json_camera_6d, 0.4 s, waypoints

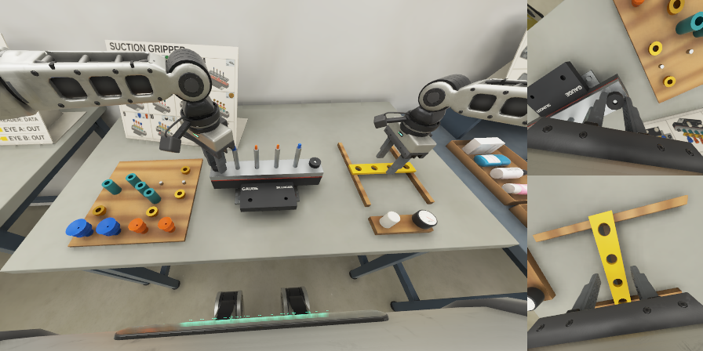R 365 -39 522, 0 61 79, -5 -79 61, 54. L -117 -28 441, 0 62 79, -77 -50 39, 28. Base. Head -3 52. Camera 426, 0 -61 -79
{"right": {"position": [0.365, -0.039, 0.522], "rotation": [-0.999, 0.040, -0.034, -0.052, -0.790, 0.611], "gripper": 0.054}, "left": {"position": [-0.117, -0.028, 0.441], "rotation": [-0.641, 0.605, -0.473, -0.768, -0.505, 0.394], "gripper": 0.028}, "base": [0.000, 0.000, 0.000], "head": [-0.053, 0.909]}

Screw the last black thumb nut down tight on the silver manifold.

{"right": {"position": [0.365, -0.039, 0.522], "rotation": [-0.999, 0.039, -0.034, -0.052, -0.790, 0.611], "gripper": 0.054}, "left": {"position": [-0.117, -0.028, 0.441], "rotation": [-0.641, 0.605, -0.473, -0.768, -0.505, 0.394], "gripper": 0.038}, "base": [0.000, 0.000, 0.000], "head": [-0.053, 0.908]}
